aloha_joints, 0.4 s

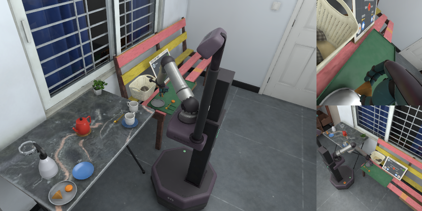R joints 33 64 -10 82 -61 23 108, 466 -447 579, 0 0 -100, 0 -100 0, 29, tips 15 19 124, 24 65 125, 6 61 126, -10 41 59, -22 40 53. Torso joints 500. Base. Camera -229 1104 1771, 33 -71 -62, -88 -47 7
[0.585, 1.113, -0.182, 1.429, -1.066, 0.393, 1.893, 0.30, 0.015, 0.019, 0.124, 0.024, 0.065, 0.125, 0.006, 0.061, 0.126, -0.010, 0.041, 0.059, -0.022, 0.040, 0.053, 0.500, 0.000, 0.000, 0.000]

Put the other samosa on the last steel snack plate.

[0.587, 1.113, -0.181, 1.428, -1.065, 0.392, 1.891, 0.14, 0.015, 0.026, 0.123, 0.023, 0.061, 0.125, 0.006, 0.058, 0.124, -0.010, 0.041, 0.059, -0.021, 0.040, 0.054, 0.500, 0.023, 0.068, 0.000]
